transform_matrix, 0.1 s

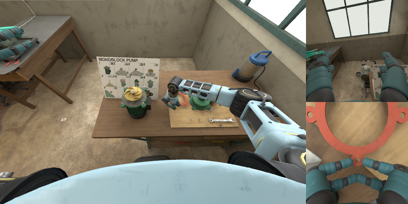R 487 -154 41, 0 0 -100, -75 -66 0, 16, tips 19 -15 108, 19 17 109, -19 5 107, -19 -5 106. L 477 426 527, 100 4 -7, 3 -99 -14, 112, tips 19 66 131, 19 -66 131, -19 -66 131, -19 66 131. Base. Camera 122 -4 675, 53 -4 -84, -8 -100 0
right matrix: 0.658 -0.753 0.002 0.487 -0.753 -0.658 0.004 -0.154 -0.002 -0.004 -1.000 0.041; gripper: 0.016; thumb: 0.019 -0.015 0.108; index: 0.019 0.017 0.109; middle: -0.019 0.005 0.107; ring: -0.019 -0.005 0.106
left matrix: 0.077 0.031 0.997 0.477 -0.136 -0.990 0.041 0.426 0.988 -0.139 -0.072 0.527; gripper: 0.112; thumb: 0.019 0.066 0.131; index: 0.019 -0.066 0.131; middle: -0.019 -0.066 0.131; ring: -0.019 0.066 0.131
base: 0.000 0.000 0.000

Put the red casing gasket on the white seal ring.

right matrix: 0.658 -0.753 0.000 0.487 -0.753 -0.658 -0.005 -0.154 0.004 0.003 -1.000 0.058; gripper: 0.001; thumb: 0.019 -0.006 0.103; index: 0.019 0.003 0.099; middle: -0.019 -0.004 0.100; ring: -0.019 0.004 0.099
